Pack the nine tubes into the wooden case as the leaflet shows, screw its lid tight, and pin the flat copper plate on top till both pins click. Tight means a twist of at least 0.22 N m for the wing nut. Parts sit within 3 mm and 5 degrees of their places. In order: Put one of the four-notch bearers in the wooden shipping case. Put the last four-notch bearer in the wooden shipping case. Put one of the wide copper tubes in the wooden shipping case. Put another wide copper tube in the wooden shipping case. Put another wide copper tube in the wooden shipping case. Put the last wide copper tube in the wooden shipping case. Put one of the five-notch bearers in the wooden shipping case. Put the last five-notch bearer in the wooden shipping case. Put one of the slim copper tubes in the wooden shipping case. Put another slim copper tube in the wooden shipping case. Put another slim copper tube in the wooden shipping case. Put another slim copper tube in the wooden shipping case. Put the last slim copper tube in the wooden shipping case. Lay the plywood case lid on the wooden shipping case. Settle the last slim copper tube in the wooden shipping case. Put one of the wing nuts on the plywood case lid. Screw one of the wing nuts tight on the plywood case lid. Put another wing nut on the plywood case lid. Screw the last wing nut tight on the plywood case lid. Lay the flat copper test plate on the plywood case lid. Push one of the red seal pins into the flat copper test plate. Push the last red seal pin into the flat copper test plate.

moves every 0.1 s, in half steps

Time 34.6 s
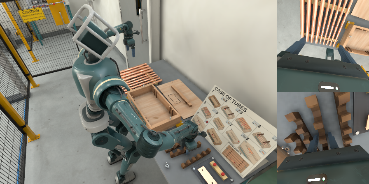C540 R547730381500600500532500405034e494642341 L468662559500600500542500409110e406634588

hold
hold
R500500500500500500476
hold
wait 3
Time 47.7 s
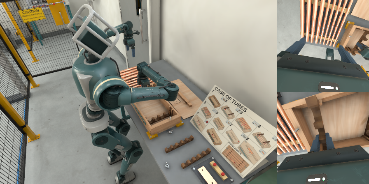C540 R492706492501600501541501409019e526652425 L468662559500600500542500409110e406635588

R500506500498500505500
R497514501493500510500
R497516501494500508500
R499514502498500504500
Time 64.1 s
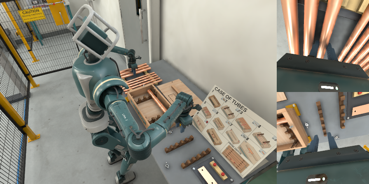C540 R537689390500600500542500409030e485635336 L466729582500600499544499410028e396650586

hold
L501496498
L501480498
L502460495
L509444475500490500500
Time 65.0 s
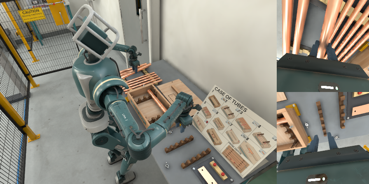C540 R537689390500600500542500409030e485635336 L472714567500600500562500421028e401649587

L532470409500464500500e560512499
L533472407500462500500
L533472407500462500500
L531472407499464497500
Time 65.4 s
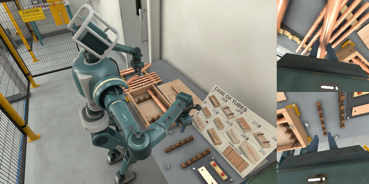C540 R537689390500600500542500409030e485635336 L478709549499600500579500439028e417652585

L531472408499464497500
L531472407500462500500
L533472407500462500500
L533472407498462499500
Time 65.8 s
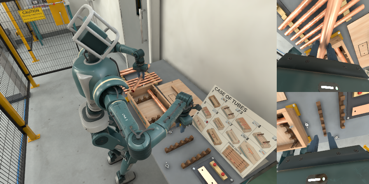C540 R537689390500600500542500409030e485635336 L487702526499600500594501466028e436655579

L531472407498462499500
L531472407498464499500e587480447
L531474407498464499500e585464444
L531474407498464499500e579468437
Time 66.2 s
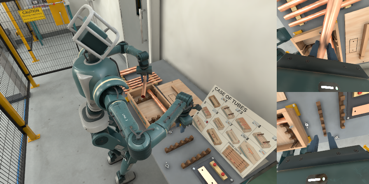C540 R537689390500600500542500409030e485635336 L493697509499600500600501491028e455652568

L531474407498464499500e571466436
L531478407498462499500e564470430
L531488407498462499500e559482423
L531506407498464499500e550504419
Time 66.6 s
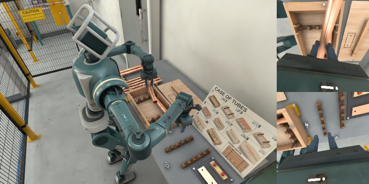C540 R537689390500600500542500409030e485635336 L501693486498600499597502523028e470646552

L531524413499466497500e540514421
L524550432499474497500
L516570455498482499500
L508564477
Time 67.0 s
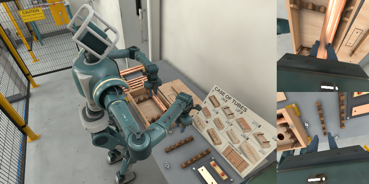C540 R537689390500600500542500409030e485635336 L507702471499600499591502542028e476651538

L503544493
L500522500
hold
L499500502500498500500
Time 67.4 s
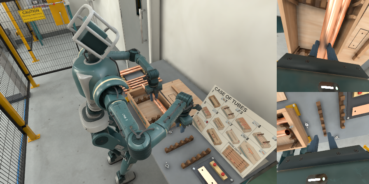C540 R537689390500600500542500409030e485635336 L507709470499600498590502543028e475654537

hold
L500498500500500500500
hold
hold
L500514500
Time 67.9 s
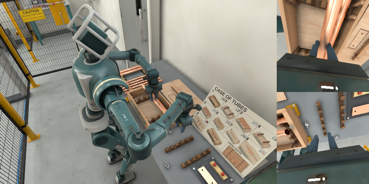C540 R537689390500600500542500409030e485635336 L507709470499600498590502543028e475655537

L501534498
L501554498
L503562499
L500556500
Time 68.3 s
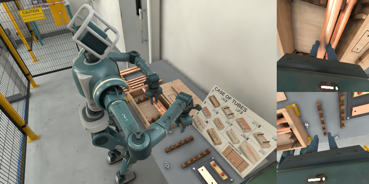C540 R537689390500600500542500409030e485635336 L507718470499600498590502543028e474659536

L500544500
L500530500
L500520500499500502510
L500510500499500502505
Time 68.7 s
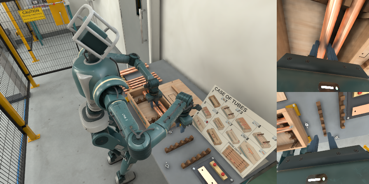C540 R537689390500600500542500409030e485635336 L507727470498600498590502543031e473663535

hold
L500500500
L500496500
L500480500
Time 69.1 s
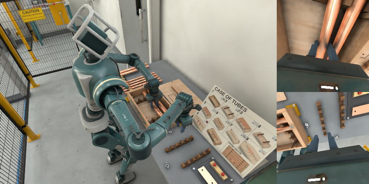C540 R537689390500600500542500409030e485635336 L507727470498600498590502543033e473663535

L500460500
L499434502
L498414505
L494408519500506500500
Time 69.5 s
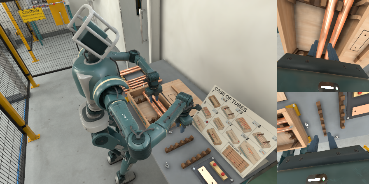C540 R537689390500600500542500409030e485635336 L507711470498600498590502543033e475657537

L489410539502514501500
L482428564502524501500
L476452581502530501500
L473474593502534501500
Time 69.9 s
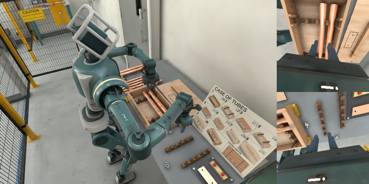C540 R537689390500600500542500409030e485635336 L502697485499600499597502525033e471648549

L472488600502536501500
L472500601502538501500
L471506599501536503500
L471508599501536503500
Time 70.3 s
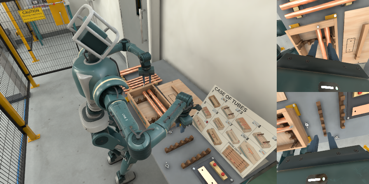C540 R537689390500600500542500409030e485635336 L496697507499600499600501497033e458646567

L471508597502536501500
L473508598502536501500
L473508598501536503500
L471508597501536503500
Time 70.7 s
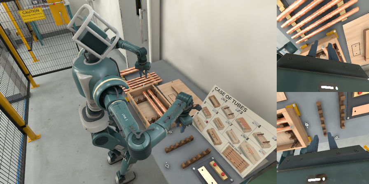C540 R537689390500600500542500409030e485635336 L489699528499600499596501470033e440645579

L471508599502538501500
L472508600502538501500
L473508598501536503500
L471506597499536502500
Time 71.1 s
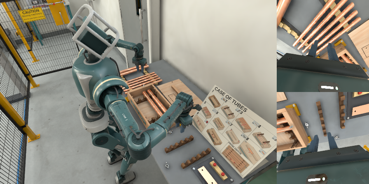C540 R537689390500600500542500409030e485635336 L483700550499600500584501445033e422644586

L471506599500538500500
L471508597500538500500
L473508598502536501500
L473508598502536501500
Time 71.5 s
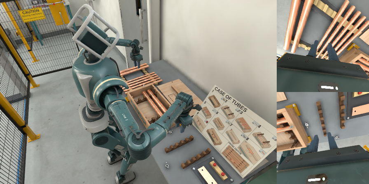C540 R537689390500600500542500409030e485635336 L476702571500600500566500425033e406643588

L473508598499536502500
L474510591499534502500
L477512580500530500500
L484516550500520500500
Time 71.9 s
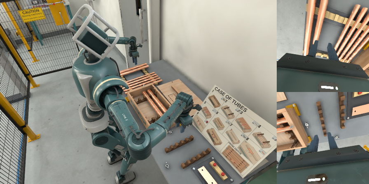C540 R537689390500600500542500409030e485635336 L471704590500600499547499411033e398642587

L494518524500510500500
L499514508502504501500
hold
L500500500
hold
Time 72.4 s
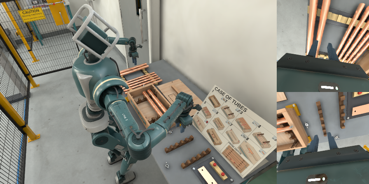C540 R537689390500600500542500409030e485635336 L470706591500600500544500410033e397642587

hold
L489516500
L476534500498500499500
L462558502
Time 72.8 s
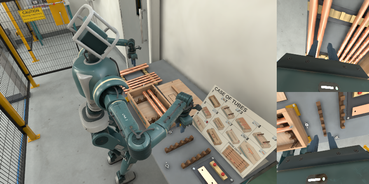C540 R537689390500600500542500409030e485635336 L467711591500600500544500410033e395643587

L460574502499500497500
L473576501
L491566500498502499500
L500550500
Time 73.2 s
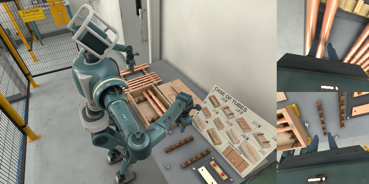C540 R537689390500600500542500409030e485635336 L462727592501600499543499410033e392645586

L501532498500500500500
L500514500
hold
hold
L501498498500500500485
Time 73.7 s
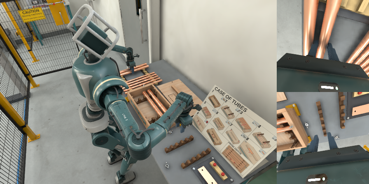C540 R537689390500600500542500409030e485635336 L462730592501600499544499410033e393646586

hold
L500500500
hold
L501496498
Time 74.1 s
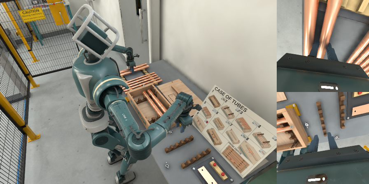C540 R537689390500600500542500409030e485635336 L462729592501600499544499410028e393646586

L501480498
L502460495500498500500
L507446475500490500500
L513442447500480500500
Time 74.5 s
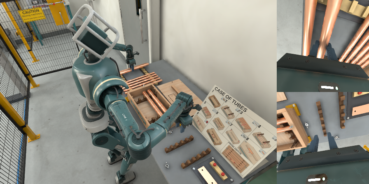C540 R537689390500600500542500409030e485635336 L463721588501600499548499412028e392645586

L519452423502472501500
L524462408503468499500e529496504
L528472400501464498500
L528476399500464500500
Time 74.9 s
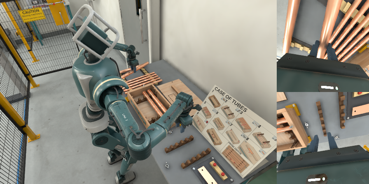C540 R537689390500600500542500409030e485635336 L469713567501600500569500428028e397644587

L527478398500464500500
L527476398500464500500
L527478398498464499500
L527478396498464499500
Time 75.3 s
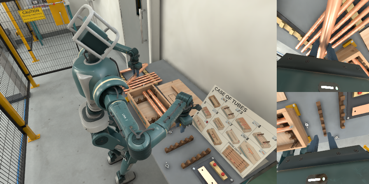C540 R537689390500600500542500409030e485635336 L475709545500600500586500449028e412647587

L527478398500462500500e591510484
L527478398500462500500e597508476
L527478396498464499500e599508466
L527478396498464499500
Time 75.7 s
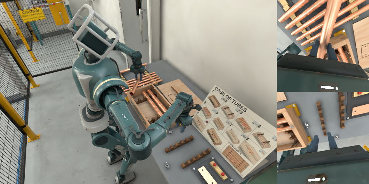C540 R537689390500600500542500409030e485635336 L481704522499600500597501474028e433650581

L527478398498464499500
L527478398498464499500
L527478396498462499500
L527478396498462499500
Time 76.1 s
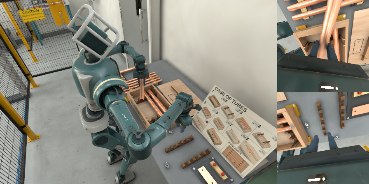C540 R537689390500600500542500409030e485635336 L487700503498600500600502499028e454652568

L527480396498464499500
L527484396498464499500
L526494393498464499500
L527506398498464499500
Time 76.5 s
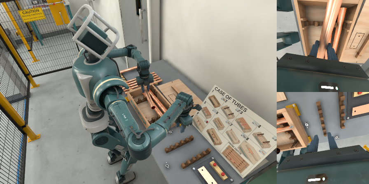C540 R537689390500600500542500409030e485635336 L494697477498600499596502529028e470652549

L522528413498470499500
L517548433498476499500
L510550463498486499500
L506540487
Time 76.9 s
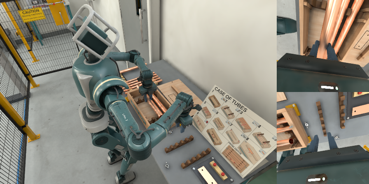C540 R537689390500600500542500409030e485635336 L497705465498600499590503543028e476656536

L502522501
hold
hold
L500500500
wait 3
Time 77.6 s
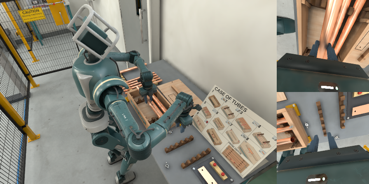C540 R537689390500600500542500409030e485635336 L497709465498600498590503543028e475658536

L499514502
L497534501
L498554499
L500564500
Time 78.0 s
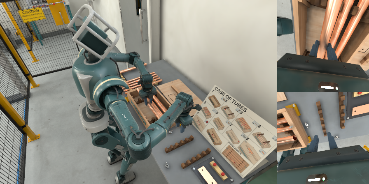C540 R537689390500600500542500409030e485635336 L497716465498600498590502543028e474661536

L500558500
L500546500
L501530498
L501520498500500500510
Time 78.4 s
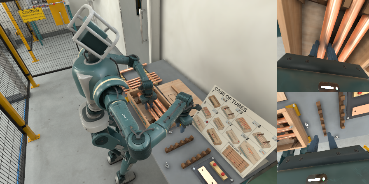C540 R537689390500600500542500409030e485635336 L497726465498600498590502543028e472666535

L500510500500500500505
hold
hold
L500498500
